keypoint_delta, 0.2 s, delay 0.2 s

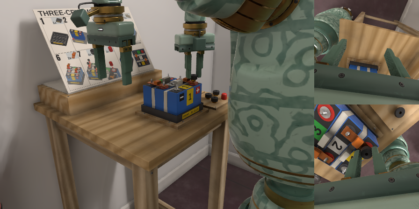R 109 203 778, 0 100 0, 96 0 27, 23. L -103 152 576, 1 100 -1, -74 1 67, 80. Base. Camera 336, -1 36 93, 100 2 0

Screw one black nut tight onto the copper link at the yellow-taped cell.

R500500500525501523475501476 L500500500 B500500500
